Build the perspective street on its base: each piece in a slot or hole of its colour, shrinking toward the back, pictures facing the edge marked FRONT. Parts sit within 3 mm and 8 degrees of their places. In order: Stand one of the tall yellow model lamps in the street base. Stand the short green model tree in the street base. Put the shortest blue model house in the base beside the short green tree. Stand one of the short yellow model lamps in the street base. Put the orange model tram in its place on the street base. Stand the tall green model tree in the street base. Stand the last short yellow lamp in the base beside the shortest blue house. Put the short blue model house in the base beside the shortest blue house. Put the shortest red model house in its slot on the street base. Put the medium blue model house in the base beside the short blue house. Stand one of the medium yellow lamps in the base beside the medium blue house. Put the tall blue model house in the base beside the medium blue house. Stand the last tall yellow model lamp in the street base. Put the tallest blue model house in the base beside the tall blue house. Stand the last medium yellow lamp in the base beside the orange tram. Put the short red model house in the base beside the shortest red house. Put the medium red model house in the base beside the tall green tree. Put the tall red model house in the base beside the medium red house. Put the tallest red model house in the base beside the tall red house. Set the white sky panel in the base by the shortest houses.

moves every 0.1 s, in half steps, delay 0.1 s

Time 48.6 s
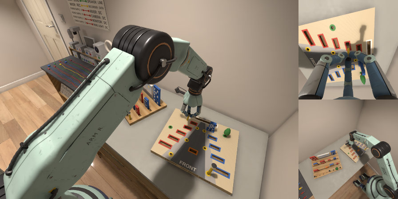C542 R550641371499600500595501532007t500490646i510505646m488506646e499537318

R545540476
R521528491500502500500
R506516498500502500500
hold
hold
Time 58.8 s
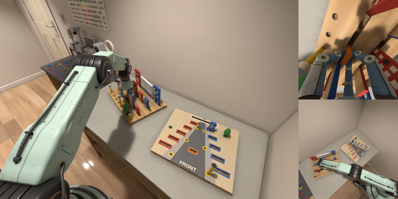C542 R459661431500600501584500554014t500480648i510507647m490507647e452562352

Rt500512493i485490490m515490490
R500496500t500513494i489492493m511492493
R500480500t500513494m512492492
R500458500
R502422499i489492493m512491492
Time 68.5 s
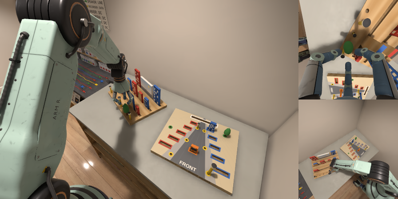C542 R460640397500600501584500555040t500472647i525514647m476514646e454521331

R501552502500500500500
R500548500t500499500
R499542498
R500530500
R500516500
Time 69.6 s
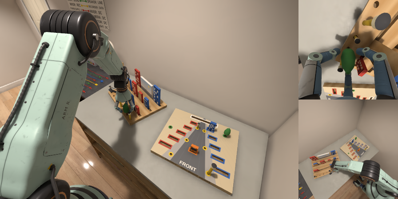C542 R460655397500600500584500554045t500470647i526515647m474515647e455530337

Rt500505500i496497500m504498500
hold
Rt500500499i499499500m501499500
Rt500505497i492495496m508495496
Rt500510496i486492493m514492493
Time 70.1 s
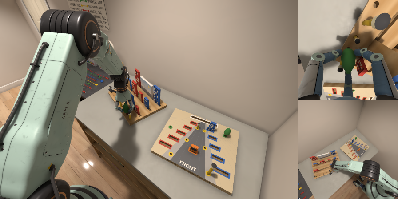C542 R460655397500600500584500554035t500474647i522513647m478513647e455529337

R500498500t500511496i485492493m515492493
R500482500
R502460499
R507430496
R518404493
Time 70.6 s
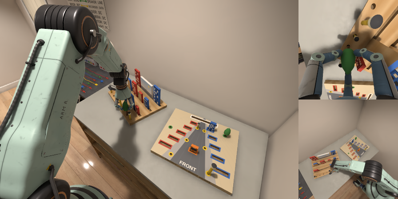C542 R461649397500600500584500554032t500475646i521512646m479512645e455527335

R537404485
R559420475
R582452464498502501500
R601480456500504500500
R613502452
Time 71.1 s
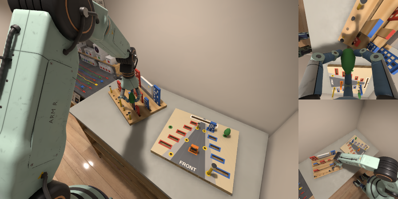C542 R476629390499600500585501553032t500475646i521512646m479512645e459515323

R614512453499502498500
R613518452
R613522452499502498500
R613528452499504498500
R611532453
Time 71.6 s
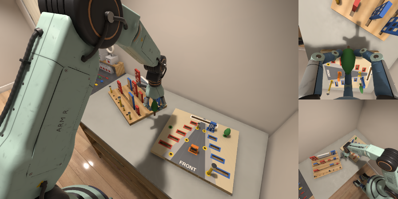C542 R508633376499600500586501551032t500475646i521512646m479512645e473516318

R600544458500502500500
R586552463
R555550476500502497500
R525540490
R506522498
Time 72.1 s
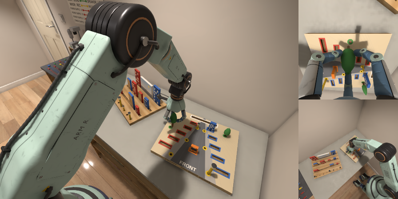C542 R530646367499600500587501550032t500475646i521512646m479512645e488525318

R500510500
hold
hold
R500500500
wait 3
R497500503
R497502505i485494494
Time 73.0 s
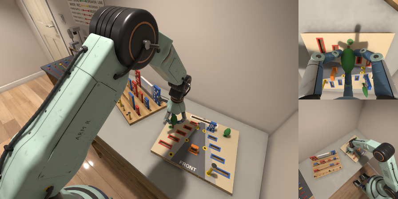C542 R531648367500600500587500550032t500475646i521512646m479512645e489526319

R495504507
R495504509498500501500
R495504509
R495504509501500502500
R495506507501500502500
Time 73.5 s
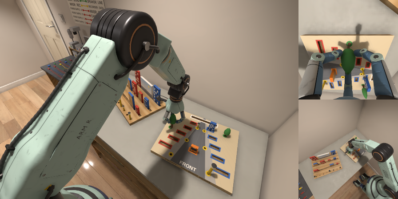C542 R529649369500600499587501550032t500476646i521512646m479512645e488528320

R497506505
R498506504
R498508501
R500508500
R500508500
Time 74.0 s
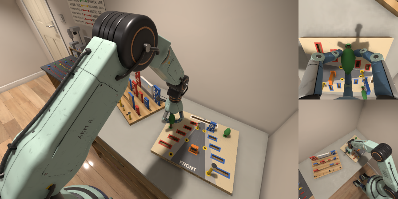C542 R528651370499600500587501550032t500476646i521512646m479512645e489529321

R500510500
R500510500
R502510499
R502510499
R500508500i486492493
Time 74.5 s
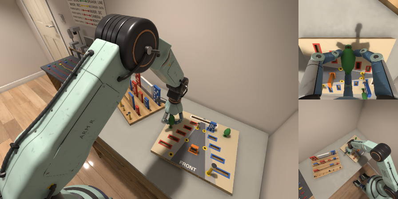C542 R528653370499600500587501550032t500476645i521512646m479512645e489530322

R500504500
hold
hold
R500500500
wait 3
Rt500506498i492496497m509496497
R500502500t500501500i498499500m502499500
Rt500498500i501501500m499501500
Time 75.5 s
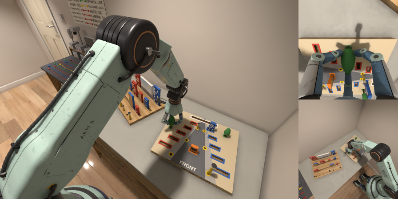C542 R528654370499600500587501550032t500476645i521512645m479512645e490531322

Rt500496500i503502500m497502500
Rm497502500
R500502500
Rt500498500i503501500m497501500
Ri503501500m498501500
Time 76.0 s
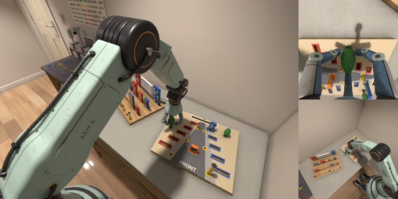C542 R528654370499600500587501550041t500471646i524514646m475514646e490531322

Rt500498501i503501501
Rm499501501
R500492500
R500476500i500501500m499501500
R496450501
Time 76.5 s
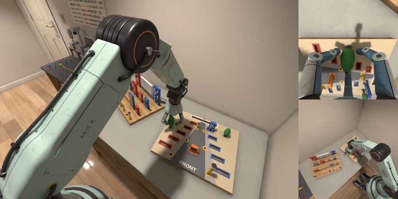C542 R528653370499600500587501550046t500469647i527515647m473515647e489531322

R487418506
R471396516500502500500
R446400526500504500500
R424416536498506501500
R404444547498508501500
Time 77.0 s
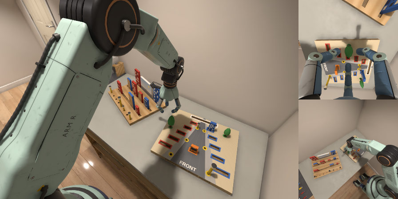C542 R519630374499600500588500548047t500469647i527516647m473516646e481518316

R391470556500510500500
R385494558500510500500
R386510557500508500500
R385520558500508500500
R388526555500510500500
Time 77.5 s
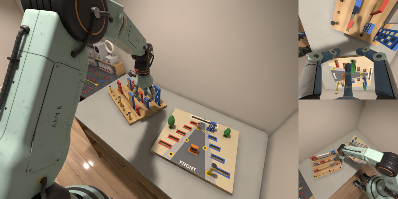C542 R492625388500600500591500541047t500469647i527516647m473516646e466514320

R386530557501510502500
R389536554501508502500
R398546549500508500500
R415550541500508500500
R448544525
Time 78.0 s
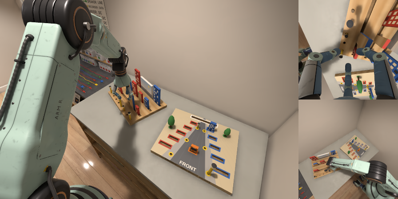C542 R459636404500600499595500532047t500469647i527516647m473516646e454522332

R478532511
R493520504
R500510500
hold
hold
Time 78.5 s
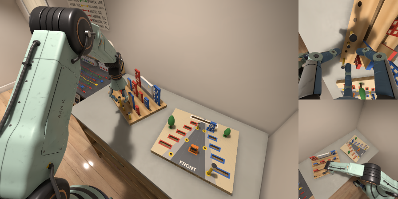C542 R454642406500600499595500531047t500469647i527516647m473516646e450528337

hold
hold
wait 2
R500520500t500505500i496497500m504498500
R500538500501500502500
R501550502t500505500i496497500m504498500
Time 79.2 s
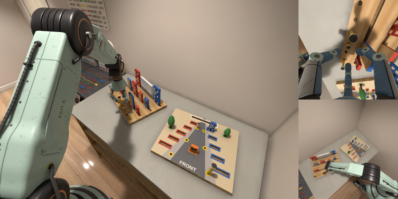C542 R454645406500600500595500531042t500471647i525515647m474515646e451529337

R500556500t500501500i499499500m501499500
R500552500t500505498i494497498m506497498
R500544500t500501500i499499500m502499500
R500530500t500504499i495498499m504498499
R500516500t500498501i501501501m499500501
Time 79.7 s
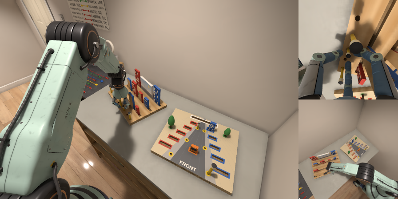C542 R454658406499600500595501531032t500476646i521512646m479512646e451536342

hold
hold
hold
Rt500505500i496497500m504498500
hold
Rt500505500i496497500m504498500
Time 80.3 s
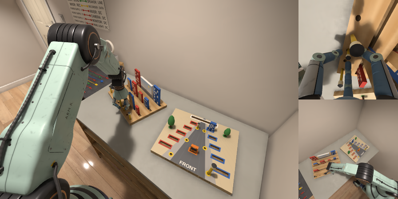C542 R454659406499600500595501531033t500475647i521512647m479512646e451537343

Rt500505500i496498500m504498500
Rt500505500i496498500m504498500
Rt500505500i495498500m504498500
Rt500505500i495497500m504498500
Rt500505500i495497500m504498500
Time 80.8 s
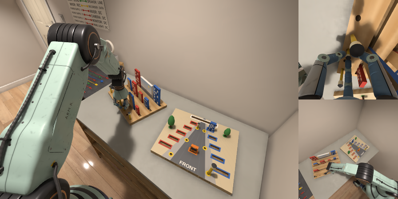C542 R454659406499600500595501531016t500485647i514508647m485508646e451537343

Rt500504500m504497500
Rt500501499i498499499m501499499
Rt500506497i492495495m507496496
Rt500510494i487492491m513493492
Rt500513493i484491490m516491490
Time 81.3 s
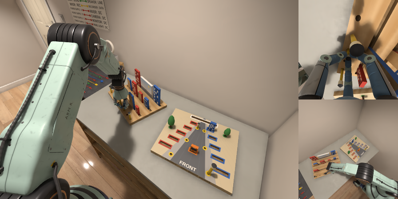C542 R454659406499600500595501531009t500488647i511506647m488507646e451537343

hold
R500492500
R500474500
R504444499
R513414494
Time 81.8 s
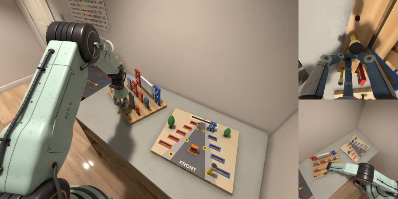C542 R454657406499600500595501531007t500489646i510505646m489507646e451536342

R533398486500502500500
R556398477
R580414468
R598434462
R608452458
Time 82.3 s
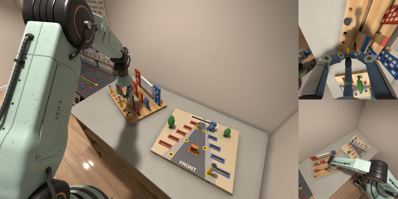C542 R464634403499600501595500530007t500489646i510505646m489507646e456520330

R614466456499502498500
R614480456
R615488455499502498500
R617494454
R617500454500502500500
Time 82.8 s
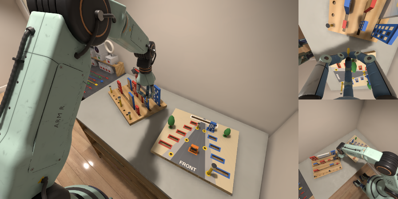C542 R494623390499600501596500529007t500489646i510505646m489507646e468516320

R619506452
R620508454499502498500
R617512454
R615516455499502498500
R615522455
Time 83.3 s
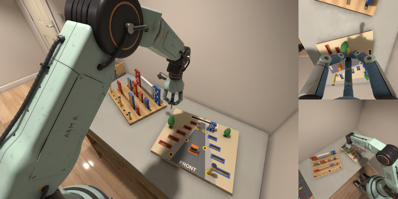C542 R530625376499600500596501528007t500489646i510505646m489507646e484520316

R614528456
R611538456
R607550457502502499500
R595566464i484493491m514490491
R577582471
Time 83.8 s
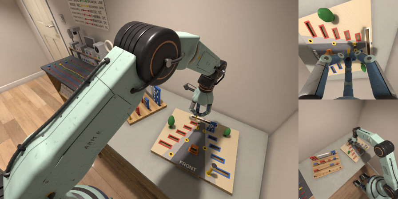C542 R561634364499600500596501526007t500489646i510505646m489507646e501534314

R550580480499502498500
R522558492
R506536498500500497500
R500518500
R498508501
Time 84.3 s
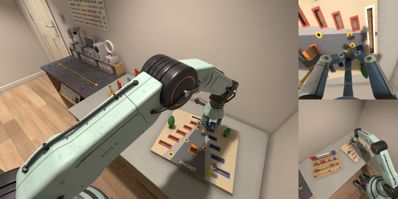C542 R573651359499600500597501525007t500489646i509506646m489506646e510549314

hold
hold
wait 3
R501500502
R502502506499500498500
R505504509
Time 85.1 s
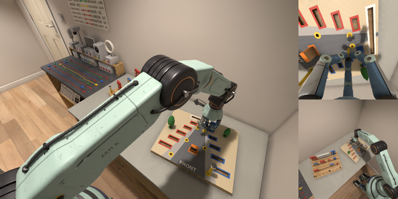C542 R573652359500600500597500526007t500489646i509506646m489506646e510550314

R505506509497500500500
R505506509i485492491m516491491
R503506510499500498500
R502504509497500497500
R502506506
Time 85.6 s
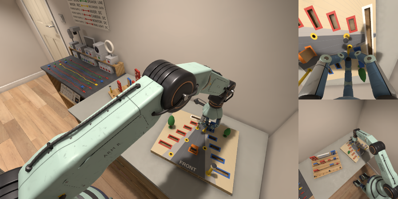C542 R575653362501600498597500526007t500489646i509506646m489507646e511553316

R502508506
R501508502
R500508500
R500510500
R500510500
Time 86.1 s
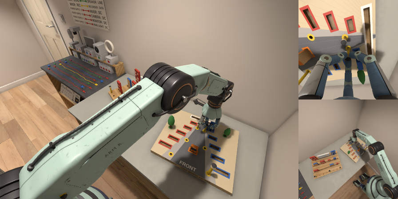C542 R575655363502600497597499526007t500489646i510506646m489507646e511556317

R500510500
R500510500
R500510500
R500508500
hold
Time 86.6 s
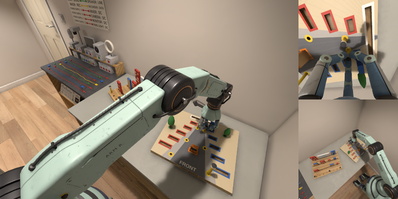C542 R575658363502600497597499526007t500489646i510506646m489507646e511558317

hold
Rt500506497i492496496m508495495
Rt500499500i499500500m501500500
Rt500498500i502501500m498501500
Rt500496500i503502500m497502500
Rt500489500i509505500m491505500
Rt500488500i511506500m490506500
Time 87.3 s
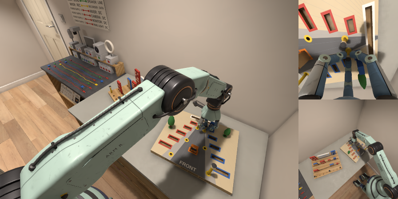C542 R575658363502600497597499526012t500486646i512507646m487508646e511558317

Rt500492500i508505500m494504500
hold
hold
hold
hold
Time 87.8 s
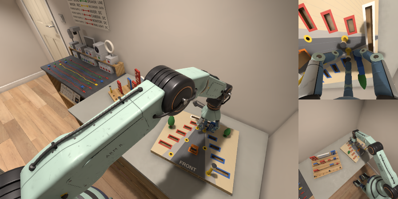C542 R575658363502600497597499526033t500475646i521513646m479513646e511558317

hold
R498490501
R497476503
R482458512500498500500
R456442528500494500500
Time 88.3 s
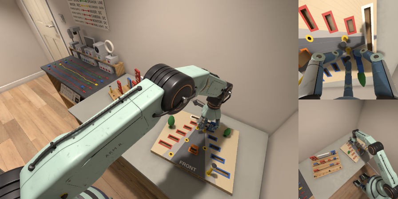C542 R575656363502600497597499526034t500475646i522513646m479513646e511556317

R432436543500492500500
R413442555501490502500
R404452560501490502500
R400456564501490502500
R398462565500488503500
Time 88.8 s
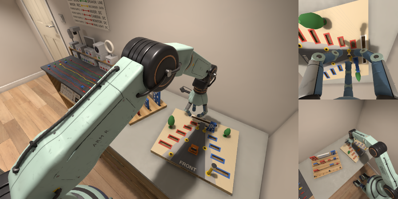C542 R558642374502600498595498532034t500475646i522513646m479513646e499540321

R397464566500488503500
R399468567501488502500
R397472566501488502500
R395478568501488502500
R397486566500490503500
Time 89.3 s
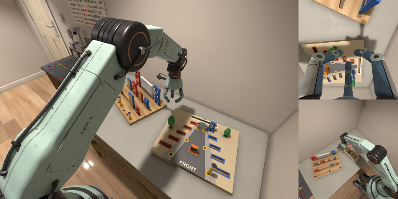C542 R527631394502600499590499543034t500475646i522513646m479513646e483532328

R398496568500490503500
R398512565501488502500
R410534558501488502500
R434554543501492502500
R459562526501496502500
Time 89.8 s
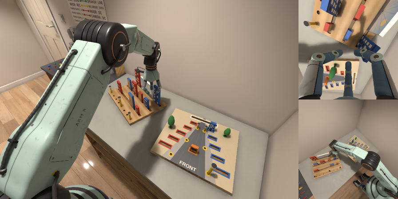C542 R501631410501600499585500552034t500475646i522513646m479513646e471536337

R482552512
R495534504
R500518500
R500508500
hold
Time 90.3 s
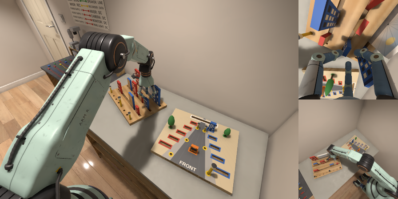C542 R494644415500600500584500554034t500475646i522513646m479513646e469543341

hold
hold
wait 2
R502516499t500497500i502501500m498501500
R502530499
R502536499
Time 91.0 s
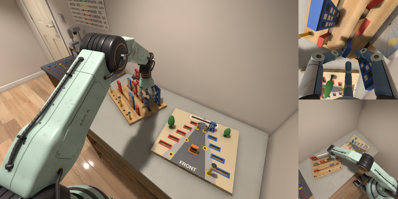C542 R494646415500600500584500554035t500475646i522513646m478513646e470544342

R502532499
R499524498
R500514500
hold
hold
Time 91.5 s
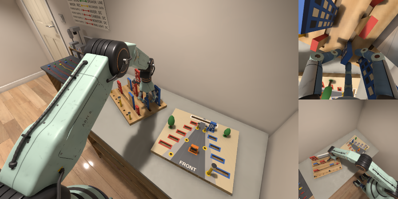C542 R494653415500600500584500554039t500472646i523514646m477514646e470548343

R500500500
hold
Rt500505500i496497500m504497500
Rt500511500i490494500m510494500
Rt500511500i490494500
Rt500511500i490494500m510494500
Rt500502499i496498498m504498498
